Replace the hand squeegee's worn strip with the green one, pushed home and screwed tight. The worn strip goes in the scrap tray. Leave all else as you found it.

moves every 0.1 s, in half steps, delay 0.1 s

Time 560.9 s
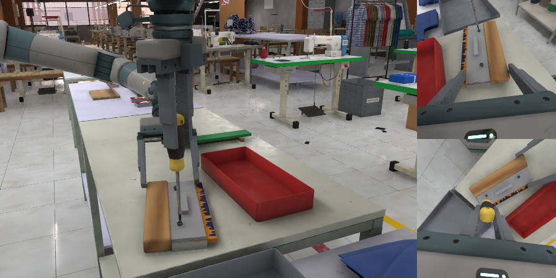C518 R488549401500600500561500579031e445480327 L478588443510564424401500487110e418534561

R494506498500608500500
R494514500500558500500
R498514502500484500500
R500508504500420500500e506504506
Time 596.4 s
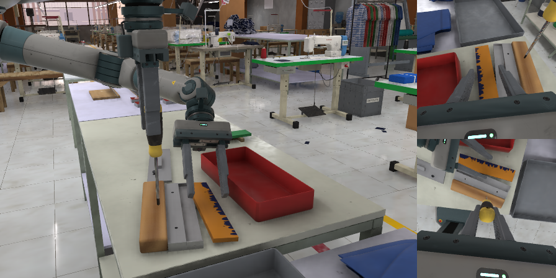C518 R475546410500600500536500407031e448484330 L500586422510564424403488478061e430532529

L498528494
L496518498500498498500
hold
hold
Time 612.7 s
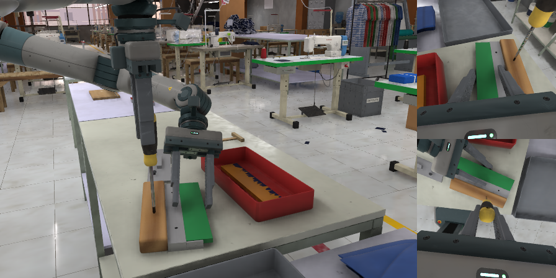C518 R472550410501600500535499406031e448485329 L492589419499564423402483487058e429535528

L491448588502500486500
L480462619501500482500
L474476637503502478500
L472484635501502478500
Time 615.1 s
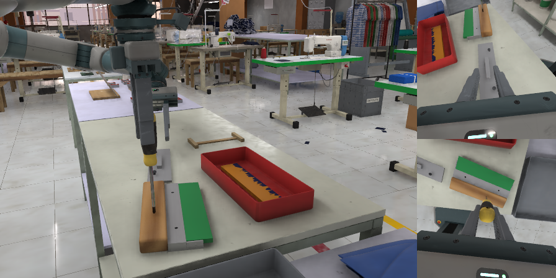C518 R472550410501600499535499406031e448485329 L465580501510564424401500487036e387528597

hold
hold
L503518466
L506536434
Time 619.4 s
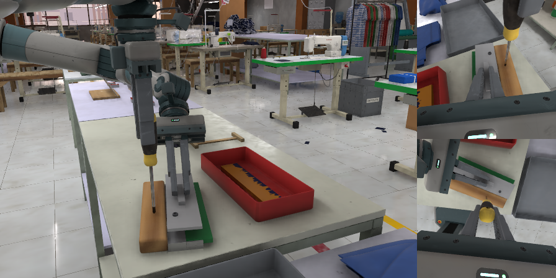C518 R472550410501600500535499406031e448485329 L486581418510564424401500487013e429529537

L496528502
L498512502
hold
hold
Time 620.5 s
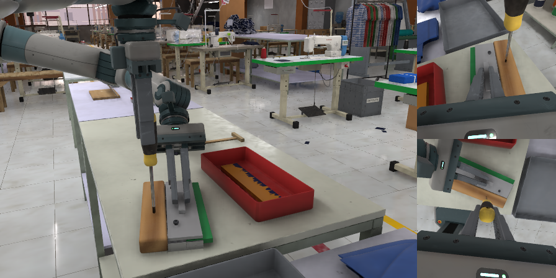C518 R472550410501600500535499406031e448485329 L486586418510564424401500487013e428532537

hold
L496500502500500500517
hold
hold
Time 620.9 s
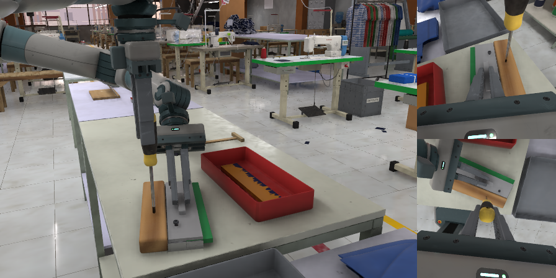C518 R472550410501600500535499406031e448485329 L486586418510565424401500487027e428532537

hold
L498494502
L498476504
L494458512
L483458541e495468544
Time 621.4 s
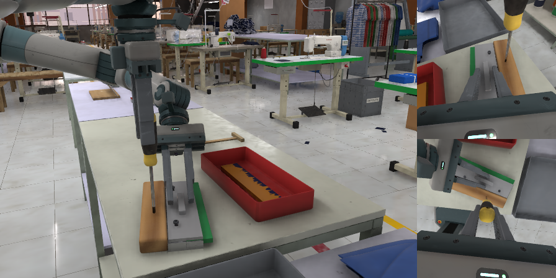C518 R472550410501600500535499406031e448485329 L486586418510565424401500487030e428532537

L472468575
L463482605
L458490619
L456494623
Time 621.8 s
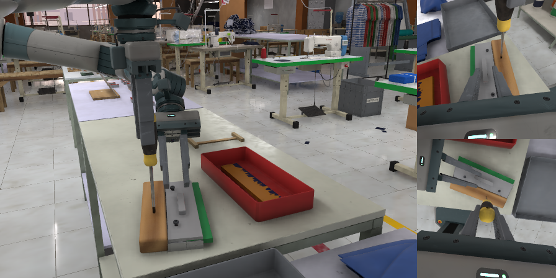C518 R472550410501600500535500406031e448485329 L483580428510565424401500486030e426527548

L458496617
L467498585
L479498547
hold
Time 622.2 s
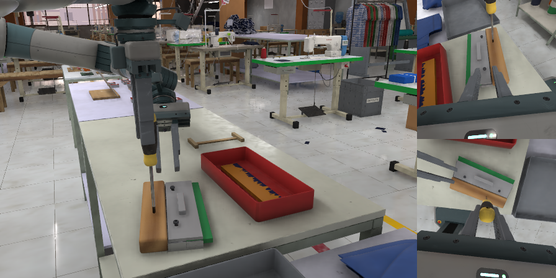C518 R472550410501600499535499406031e448485329 L477580446511564424401500486030e418527565

hold
hold
L498498502
R496498502500494502500 L498498502498500500540
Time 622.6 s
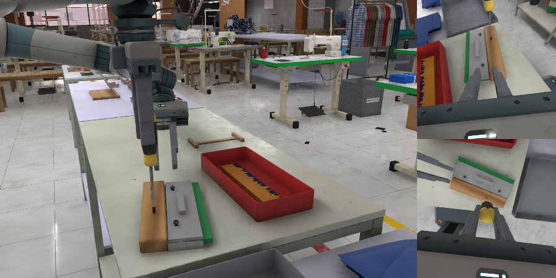C518 R472550410501600500535500406031e448485329 L476580448510565424401500487030e417527566

R496486502500486502500 L498498502498500500540
R510480490500480502500 L498498502500500500540
R533480473500480500500 L498496500500500498540
R555486454500484500500 L496496500500500498540
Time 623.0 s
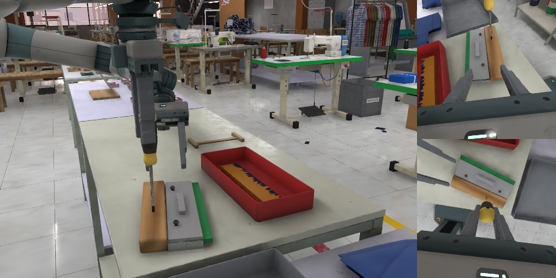C518 R472549410500600500541500409031e448485329 L476580448510564424401499487074e416528567

R568492446500486498500e485506482 L496498500500500500522
R560498450500488498500
R537502469500486498500
R516504488 L500504494
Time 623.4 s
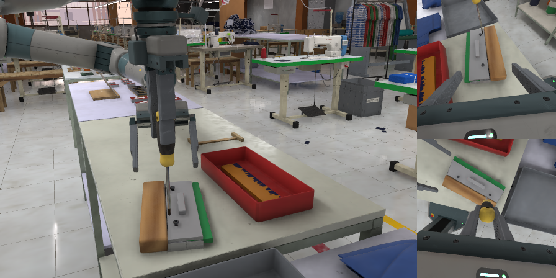C518 R482548402500600501549501413031e445486326 L476580448510564424401500487127e417527567

L501514478
L503526470
R498498500 L501530474
R498498500500498500500 L500530484
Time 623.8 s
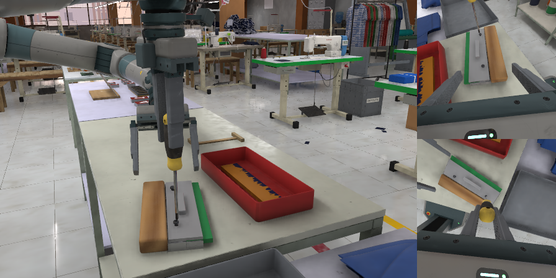C518 R484549400500600500552500415031e445487325 L476582446510564424401500487127e418529564

L500528494
R496496502 L498524498
hold
hold
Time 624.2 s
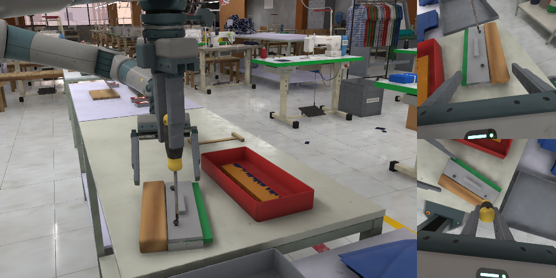C518 R485549400500600500553500415031e445487325 L477587444510564424401499487127e418532562

hold
hold
R496496502500486500500 L496498502500500498479
R494496502498474500500
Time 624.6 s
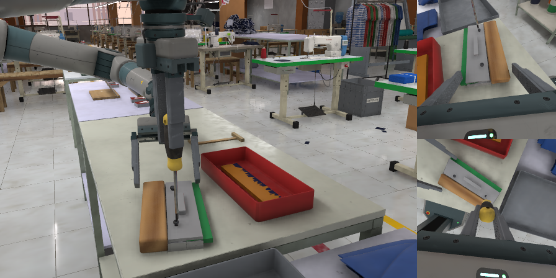C518 R485549400500600500553500415031e445487325 L477588443510564424401500487127e418533562

R494496502498474500500
hold
hold
L498498502500498500500
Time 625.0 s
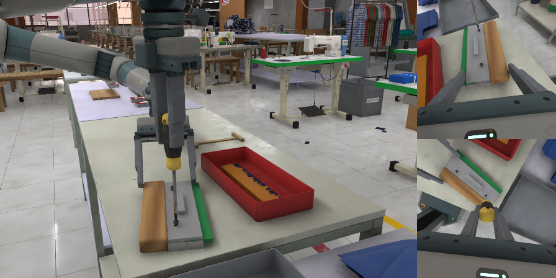C518 R484549400500600500563500423031e445487325 L476588444510564424401500487110e418533562

L498498502500498500506
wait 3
R496498502
R496500504
R496508504
R498514502502508498500
R496512502502548498500
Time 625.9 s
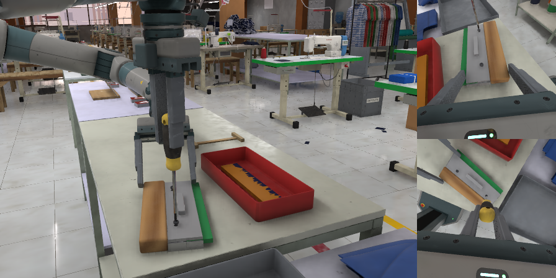C518 R484549401500600500564500423031e445487325 L476588444510564424401500487110e418533562

R496506502500592500500e502494504
R496506506500626500500
R496506506500642500500
R496506506500650500500
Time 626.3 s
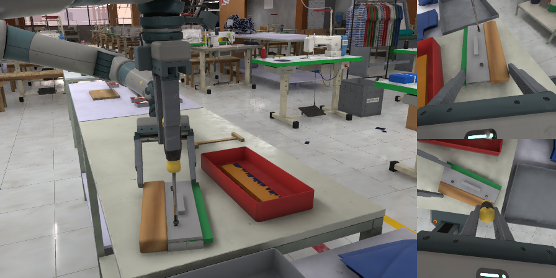C518 R484550401500600500538500408031e445487325 L476588444510564424401500487110e418533562

R498506506500652500500e504498504
R500504506500652500500
R500504506500650500500e504490506
R502504506500650500500
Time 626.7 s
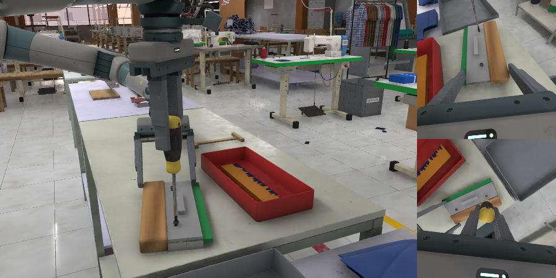C518 R484550402500600500449500414031e445486326 L476588444510564424401500487110e418533562

R502504504500650500500
R502504504500652500500e504494506
R502504502500652498500
R502504500500652498500
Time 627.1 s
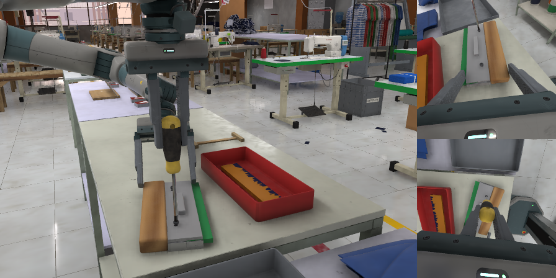C518 R484550403500600500402500481031e446485327 L476588444510564424401500487110e418533562

R504504500500652498500e502494504
R504504498502652500500
R504504498500650500500e500492502
R502504496500650500500
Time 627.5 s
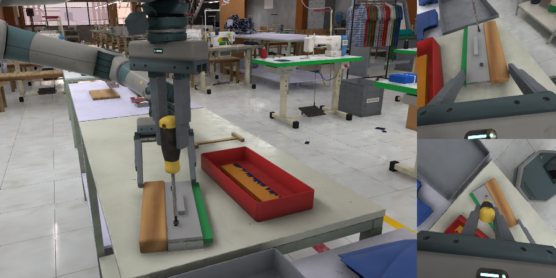C518 R485550402500600500421500561031e446483327 L476588444510564424401500487110e418533562

R500504496500650498500
R500504496500652498500e498496498
R498504496500652498500
R498504496500652500500e498490500
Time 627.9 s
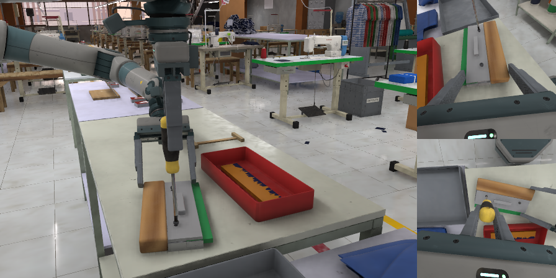C518 R486550402500600500492500600031e445483327 L476588444510564424401500487110e418533562

R496504496500652500500
R496504496500652500500
R494504496500644498500e496492498
R496504496500604498500
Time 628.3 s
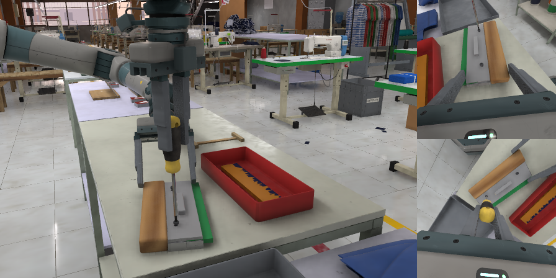C518 R486550401500600500570500572031e445481326 L476588444510564424401500487110e418533562

R496504498
R498504500500524500500
hold
hold
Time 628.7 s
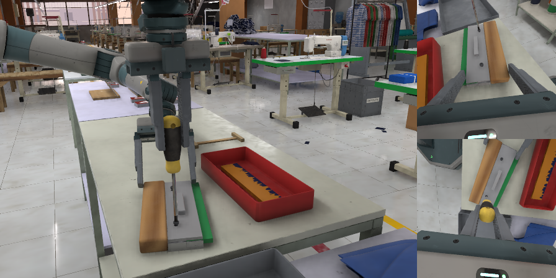C518 R485550401500600500594500535031e444480326 L476588444510564424401500487110e418533562

hold
R498494500500492498500
R498486500500476498500
R500484502500436500500
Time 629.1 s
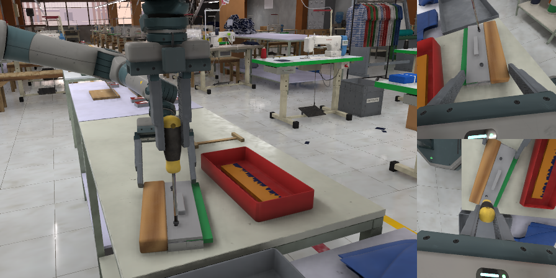C518 R485550401500600500594500534031e444480326 L476588444510564424401500487110e418533562

R502486504500398500500
R500492506498370500500e510504510
R500496506500358498500e506504506
R498498506500352498500
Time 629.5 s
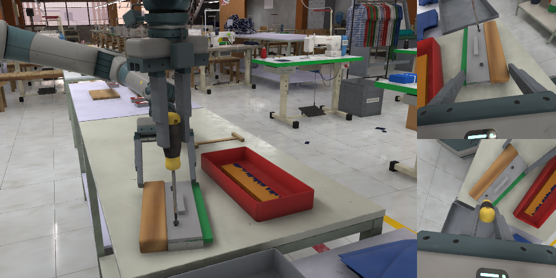C518 R486549401500600500568500573031e444481326 L476588444510564424401500487110e418533562

R496498506500352500500
R496498506500352500500
R496496508500352500500e508506508
R494496506500350500500e506504506
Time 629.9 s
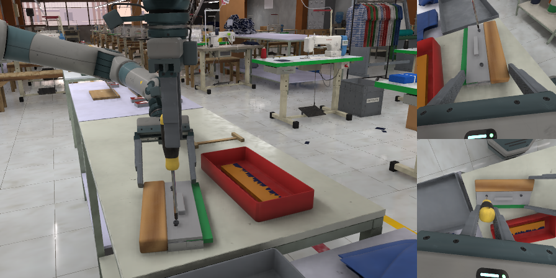C518 R486549401500600500503500600031e445482327 L476588444510564424401500487110e418533562

R494496506500350500500
R492498504500350500500
R492498502500350500500e504510502
R492498502500350500500e504506504
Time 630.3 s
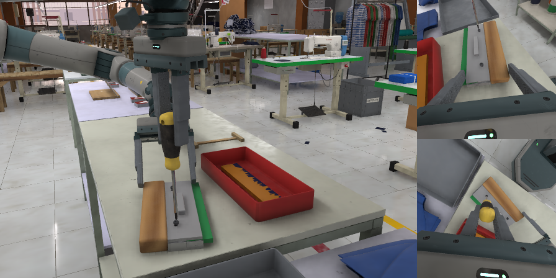C518 R485549402500600500421500561031e446483327 L476588444510564424401500487110e418533562

R492498500500352500500e502504502
R492498500500352500500e502504502
R492496500500352500500
R494496498500350500500
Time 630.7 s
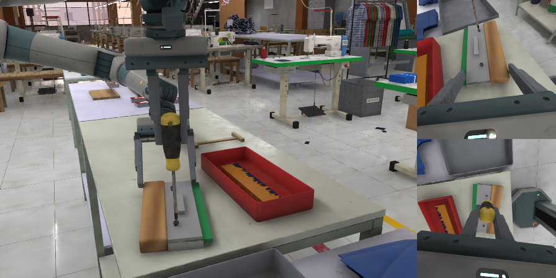C518 R485549402500600500400500492031e445484327 L476588444510564424401500487110e418533562

R494498498500350500500
R494498496500350500500e500508498
R496498496500350498500
R498496496498350498500
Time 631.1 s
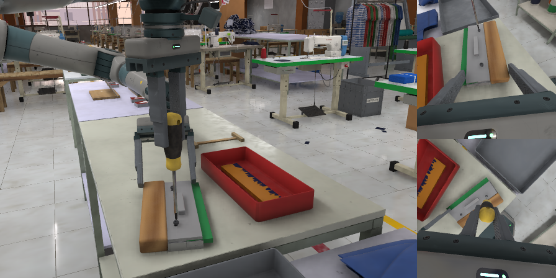C518 R484549402500600500440500420031e445486326 L476588444510564424401500487110e418533562

R498498496498352498500e502506500
R500498496498356500500
R500506498500392500500
R498514500500442500500
